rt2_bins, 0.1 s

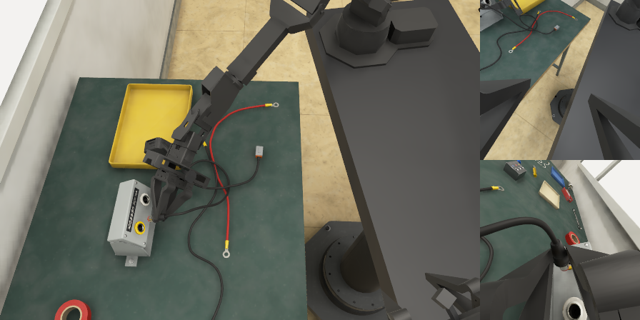R 600 -3 101, 49 81 -32, 55 0 83, 15. L 241 217 257, 15 -67 -73, -97 -22 0, 66. Camera 465 285 786, -4 -49 -87, -99 12 -2

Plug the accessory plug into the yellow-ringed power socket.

0 129 131 128 127 124 132 237 128 128 128 128 128 128 0
